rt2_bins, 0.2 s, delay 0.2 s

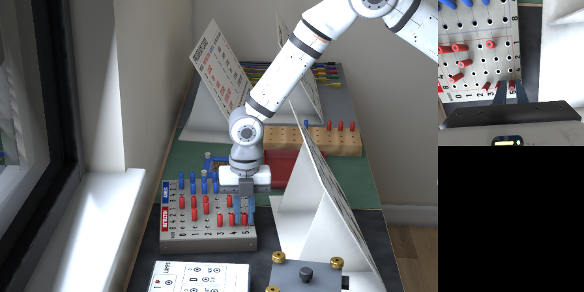R 626 -1 64, 1 0 -100, -100 -3 -1, 18. Base. Camera 703 1344 880, -1 -90 -43, -100 2 0

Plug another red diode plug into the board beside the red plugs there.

0 128 128 142 128 128 128 214 128 128 128
